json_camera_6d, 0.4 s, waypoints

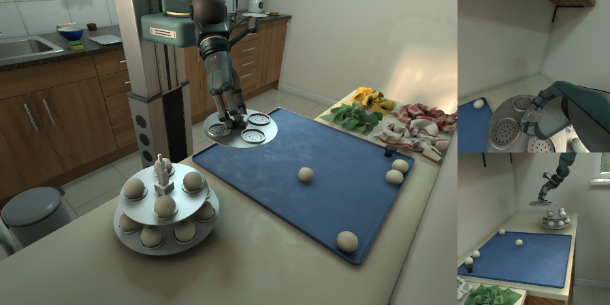R 26 -74 544, 43 79 44, -28 57 -77, 25, tips 16 27 124, 21 67 125, 5 68 125. Base. Camera 494, 3 -81 -59
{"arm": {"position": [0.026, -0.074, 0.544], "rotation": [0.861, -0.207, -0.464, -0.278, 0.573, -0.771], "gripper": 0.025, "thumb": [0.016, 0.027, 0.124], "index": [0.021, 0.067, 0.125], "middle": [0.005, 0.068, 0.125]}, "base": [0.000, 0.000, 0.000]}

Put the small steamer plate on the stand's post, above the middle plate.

{"arm": {"position": [-0.122, -0.035, 0.492], "rotation": [0.761, -0.076, -0.644, -0.533, 0.493, -0.688], "gripper": 0.011, "thumb": [0.016, 0.042, 0.120], "index": [0.021, 0.057, 0.123], "middle": [0.005, 0.064, 0.124]}, "base": [0.000, 0.000, 0.000]}
